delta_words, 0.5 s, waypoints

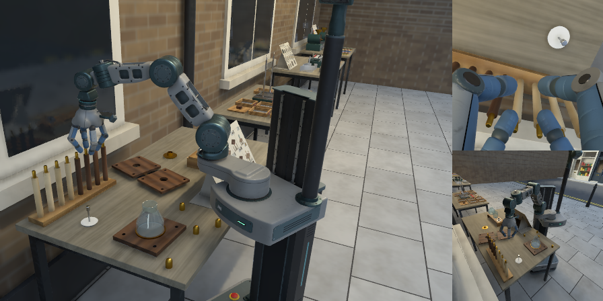R -487 560 1293, -8 100 2, -81 -5 -59, 40, tips 0 -29 158, 29 0 157, 0 29 157, -29 0 157. Base. Camera 835, 2 39 92, 100 -6 0

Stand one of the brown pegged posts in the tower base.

R left 83 down 32 away 87 cw 15 tipleft 8 open 1t500500500i501500500m500501500r500500500 B500500500
